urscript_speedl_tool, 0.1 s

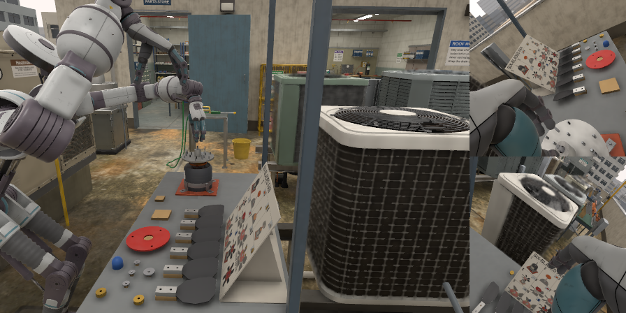R -239 71 1001, 1 100 0, 99 -1 10, 119, tips 21 -14 152, 30 130 154, 6 130 155. L -177 370 1426, 2 100 -1, -43 1 90, 32, tips 21 -32 153, 34 -84 154, 9 -85 154. Base. Camera 637, 1 31 95, 100 -2 0

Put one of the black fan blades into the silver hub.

speedl(in_tool([0.000, 0.000, 0.000, 0.00, 0.00, 0.00]), a=5) # right
rq_move(0) # right
set_thumb([0.000, 0.000, 0.000]) # right
set_index([0.000, 0.000, 0.000]) # right
set_middle([0.000, 0.000, 0.000]) # right
speedl(in_tool([0.000, 0.000, 0.000, 0.00, 0.00, 0.00]), a=5) # left
rq_move(184) # left
set_thumb([0.000, 0.000, 0.000]) # left
set_index([0.000, 0.000, 0.000]) # left
set_middle([0.000, 0.000, 0.000]) # left
set_base([0.000, 0.000, 0.00])
